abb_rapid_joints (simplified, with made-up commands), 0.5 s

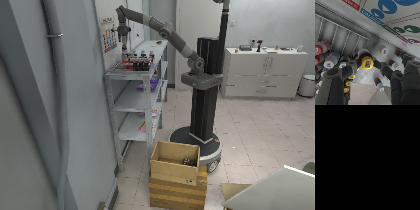R joints 16 41 -59 47 -18 119 12, 499 -476 1282, -11 -25 -96, -36 -89 28, 31, tips 0 -29 176, 30 99 175, 0 25 178, -30 95 176. Torso joints 744. Base. Camera 1325 1140 1577, -53 -72 -46, -80 60 -3
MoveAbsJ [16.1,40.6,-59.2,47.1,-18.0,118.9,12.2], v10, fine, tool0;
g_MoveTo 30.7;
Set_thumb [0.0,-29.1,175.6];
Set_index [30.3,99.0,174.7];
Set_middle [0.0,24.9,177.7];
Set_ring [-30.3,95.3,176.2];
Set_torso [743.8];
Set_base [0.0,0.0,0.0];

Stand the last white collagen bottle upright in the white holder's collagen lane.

MoveAbsJ [9.9,40.5,-61.6,61.3,-9.7,103.0,18.9], v150, fine, tool0;
g_MoveTo 16.0;
Set_thumb [0.0,-22.0,173.1];
Set_index [30.3,94.7,176.6];
Set_middle [0.0,13.7,174.2];
Set_ring [-30.3,94.9,176.4];
Set_base [0.0,0.2,0.0];
